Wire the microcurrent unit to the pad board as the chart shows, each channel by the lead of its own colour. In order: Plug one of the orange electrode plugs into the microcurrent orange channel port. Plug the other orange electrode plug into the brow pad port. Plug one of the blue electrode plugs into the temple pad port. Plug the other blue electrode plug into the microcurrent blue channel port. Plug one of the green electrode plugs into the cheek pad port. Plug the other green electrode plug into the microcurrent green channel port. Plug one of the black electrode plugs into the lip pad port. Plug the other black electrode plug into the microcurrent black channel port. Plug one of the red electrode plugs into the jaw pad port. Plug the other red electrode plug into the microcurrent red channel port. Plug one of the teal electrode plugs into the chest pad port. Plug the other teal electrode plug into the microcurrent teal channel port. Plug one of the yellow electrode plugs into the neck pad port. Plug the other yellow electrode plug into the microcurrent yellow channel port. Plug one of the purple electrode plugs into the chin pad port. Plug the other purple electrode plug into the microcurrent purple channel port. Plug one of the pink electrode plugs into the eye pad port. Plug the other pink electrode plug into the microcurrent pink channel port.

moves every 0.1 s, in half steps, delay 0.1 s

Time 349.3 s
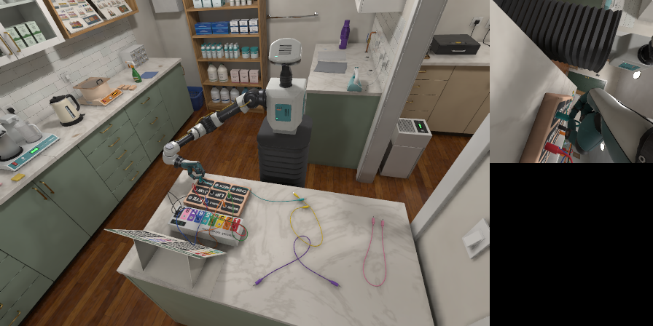C542 R414738480545546423586501551000t516539607i519554609m507545563r490543556l478542551e425698558

hold
R501500502t504516490i504484489m500500501
R501502502t503507495i502493494m500498503r500500503l501500501
Rt502497499i500504498m499500506r500497505l501499504
R502500504t501494500i499508499m499500506r500498505l501498505
R502498504t500493501i498508500m500500506
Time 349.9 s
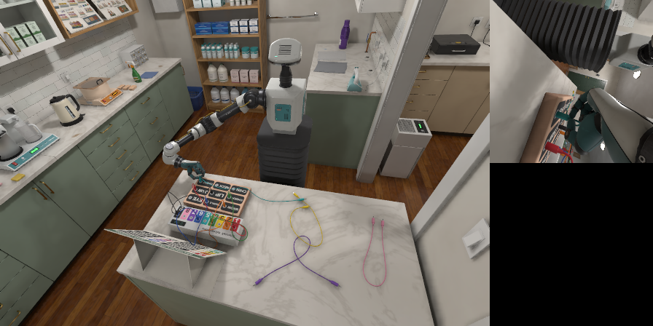C542 R414738480544547424586500550002t517535606i518559608m506544569r490540561l479540555e425698559

R502494504t501494501m500500503r500500502
Rt501498500i500501500m500500502r500500502l500500502
Rm500500502r500500502
Rt500501500r500500502l500500502
Rm500500502r500500502
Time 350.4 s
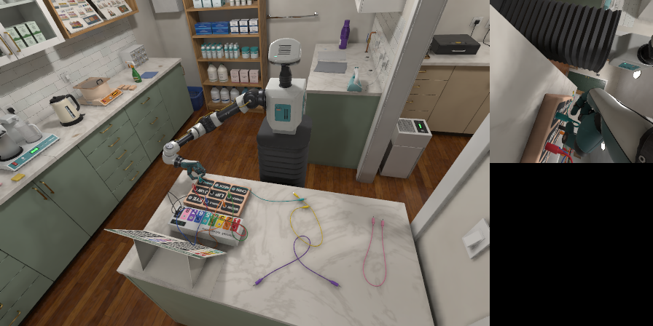C542 R414738480544547424586500550006t518532606i518562608m506544573r490540564l478540558e425697559

Rr500500502l500500501
R499488507
R493474520l501500501
R481452536500502500500
R469432547503504501500l500499501
R456416540507510505500
